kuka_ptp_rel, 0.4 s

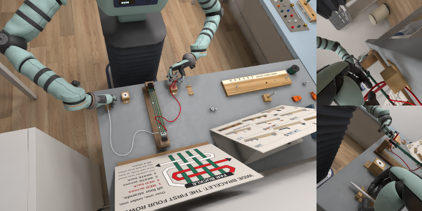R joints 49 63 -52 99 127 -76 -32, 425 -199 805, -17 0 -98, 1 100 0, 6, tips 14 26 91, 15 53 92, 5 37 62. L joints 1 45 -24 126 93 -24 -127, 411 118 860, 92 -33 -20, 33 94 -3, 2, tips 14 -28 90, 16 -48 92, 5 -38 53. Torso joints 215. Base. Camera 790 -152 1596, -35 21 -91, 25 96 12

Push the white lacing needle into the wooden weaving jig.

R: PTP_REL {A1 -0.03, A2 -0.07, A3 0.00, A4 -0.04, A5 -0.08, A6 0.06, A7 -0.04}
R: GRIP(6.4)
L: PTP_REL {A1 19.17, A2 20.50, A3 1.87, A4 6.03, A5 8.07, A6 -20.92, A7 45.21}
L: GRIP(7.4)
L: SET_thumb({thumb_x 1.2, thumb_y -1.2, thumb_z 0.0})
L: SET_index({index_x -0.1, index_y 1.1, index_z -1.0})
L: SET_middle({middle_x 0.0, middle_y -0.3, middle_z 4.4})
